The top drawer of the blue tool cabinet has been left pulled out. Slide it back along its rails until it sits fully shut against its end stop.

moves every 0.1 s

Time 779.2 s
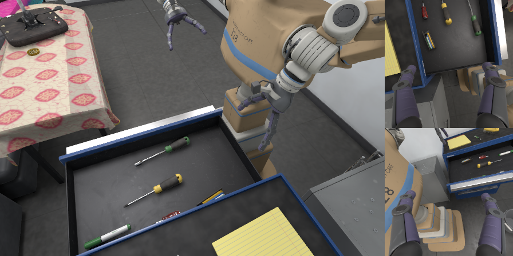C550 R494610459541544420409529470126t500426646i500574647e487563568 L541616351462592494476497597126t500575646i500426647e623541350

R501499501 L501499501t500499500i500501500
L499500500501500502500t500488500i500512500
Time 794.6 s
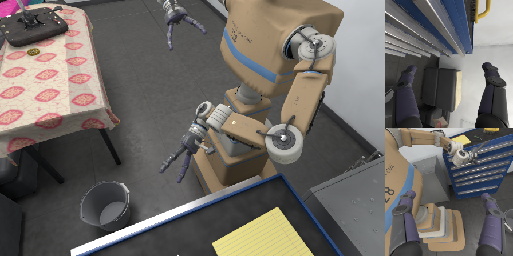C550 R494610459541544420409529470126t500426646i500574647e487563569 L483656333449536422472407476126t500574646i500426647e562619337

hold
hold
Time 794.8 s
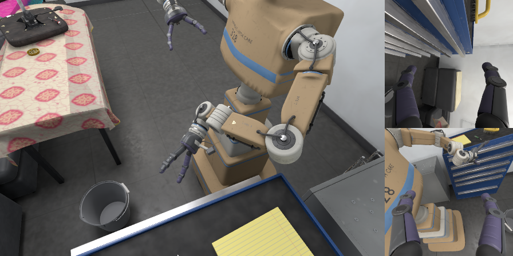C550 R494610459541544420409529470126t500426646i500574647e487563569 L483656333449536422472407476126t500574646i500426647e562619337

hold
hold
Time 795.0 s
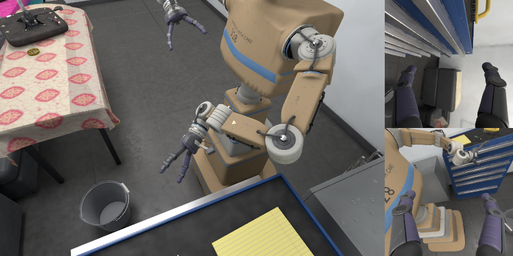C550 R494610459541544420409529470126t500426646i500574647e487563569 L483656333449536422472407476126t500574646i500426647e562619337

done
